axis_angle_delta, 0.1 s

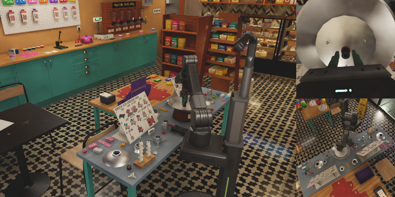R 253 -586 148, -1 0 -100, 33 94 0, 41. Base. Camera -21 1440 1093, 27 -87 -41, -96 -29 0

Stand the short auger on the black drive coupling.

position: 0.0 0.0 0.6
